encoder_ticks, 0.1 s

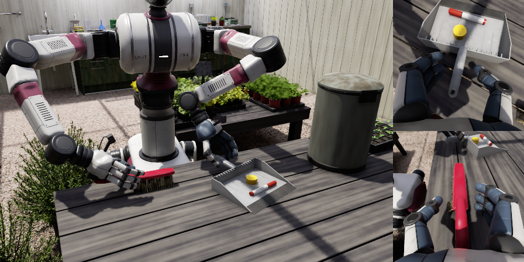R joints 112 47 41 86 5 -49 -39, 564 -173 62, -6 86 -50, 99 10 5, 64, tips 0 -41 145, 23 40 146, 0 41 147, -23 40 146. L joints 108 19 57 120 50 94 55, 535 143 57, 53 38 -76, 57 -82 -1, 61, tips 0 41 145, 23 -39 147, 0 -38 147, -23 -39 146. Torso joints 127. Camera 1524 -249 608, -88 26 -39, 28 96 0
3320,2580,2510,3031,2106,1495,1609,64,0,-41,145,23,40,146,0,41,147,-23,40,146,3281,2259,2694,3416,2615,3123,2679,61,0,41,145,23,-39,147,0,-38,147,-23,-39,146,127

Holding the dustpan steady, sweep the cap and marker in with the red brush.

3383,2603,2488,3070,2092,1488,1643,64,0,-41,145,23,39,147,0,40,147,-23,40,147,3318,2262,2719,3454,2652,3150,2676,62,0,41,145,23,-39,147,0,-39,147,-23,-39,146,128
